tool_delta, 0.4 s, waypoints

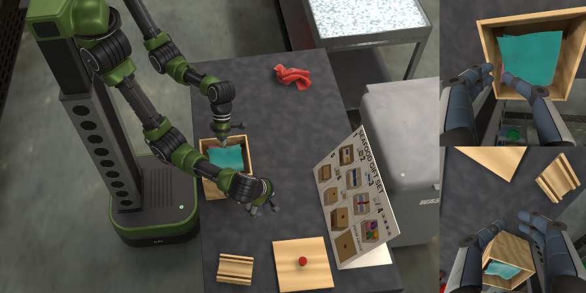R 46 1366 705, 0 100 0, -77 0 -64, 19, tips 0 -18 145, 12 17 146, -12 17 147. L -74 1366 983, 1 99 11, -9 11 -99, 14, tips 0 -9 140, 12 -40 147, -12 -41 147. Base. Camera 1566, -5 81 58, 100 7 0

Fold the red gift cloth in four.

R500500500500500500501t500500500i500500500m500501500 L499498493500500500499t500499499i500500500m500500500 B500500500
